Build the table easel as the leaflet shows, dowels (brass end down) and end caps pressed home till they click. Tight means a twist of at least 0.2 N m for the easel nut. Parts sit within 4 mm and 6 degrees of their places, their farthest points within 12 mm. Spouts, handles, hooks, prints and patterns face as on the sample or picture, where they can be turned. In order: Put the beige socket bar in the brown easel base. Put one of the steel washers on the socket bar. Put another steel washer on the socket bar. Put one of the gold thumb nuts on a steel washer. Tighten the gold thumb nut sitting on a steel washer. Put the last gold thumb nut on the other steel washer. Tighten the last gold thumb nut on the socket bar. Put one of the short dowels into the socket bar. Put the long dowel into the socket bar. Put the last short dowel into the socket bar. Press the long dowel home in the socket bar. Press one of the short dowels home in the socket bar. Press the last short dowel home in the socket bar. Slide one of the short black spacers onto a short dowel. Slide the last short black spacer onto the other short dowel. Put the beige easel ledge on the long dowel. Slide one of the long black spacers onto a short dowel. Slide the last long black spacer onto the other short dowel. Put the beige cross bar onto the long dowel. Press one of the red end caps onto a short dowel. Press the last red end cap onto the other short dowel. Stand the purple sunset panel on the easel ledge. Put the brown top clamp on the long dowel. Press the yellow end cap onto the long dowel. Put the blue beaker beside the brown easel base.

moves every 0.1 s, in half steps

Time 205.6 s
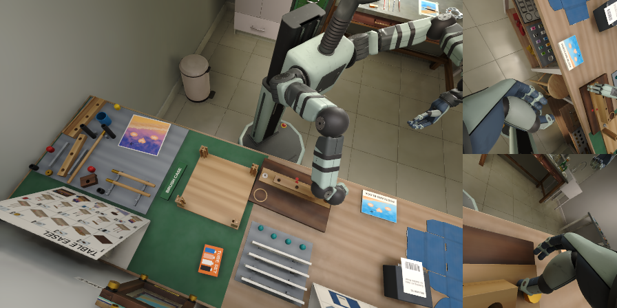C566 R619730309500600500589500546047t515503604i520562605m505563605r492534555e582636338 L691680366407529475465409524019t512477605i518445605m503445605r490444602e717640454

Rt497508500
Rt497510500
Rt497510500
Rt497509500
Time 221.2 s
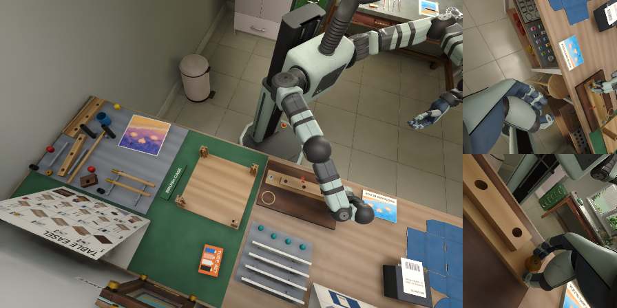C566 R622729304501600500521500598034t513516604i520562605m506562605r492534555e580664328 L691680366407529475465409524019t512477605i518445605m504445605r490444602e717640454

R498498504498496499500
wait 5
R497500503
hold
hold
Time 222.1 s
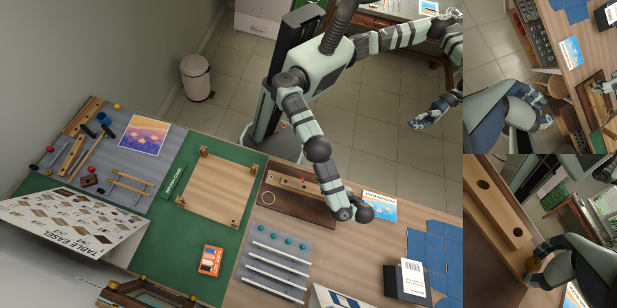C566 R622730304501600499520501598034t513516604i520562605m506562605r492534555e580664328 L691680366407529475465409524019t512477605i518445605m503445605r490444602e717640454

R498498505i500499500
R498498508501500503500t500504500i500497500m500497500
Ri500495500m500496500
R498500504500500500500t500504500i500495500m500496500
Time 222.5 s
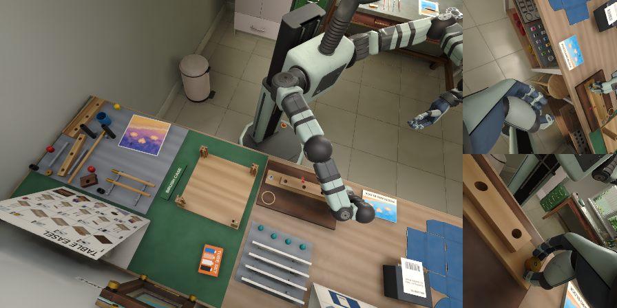C566 R622729304500600500520500598029t513518604i520559605m506560605r492534555e580663329 L691680366407529475465409524019t512477605i518445605m503445605r490444602e717640454

Rt500504500i500495500m500496500
Ri500495500m500496500
R498498504t500504500i500495500m500496500
Rt500498500i500499500m500496500
Rt500501500i500498500m499500500
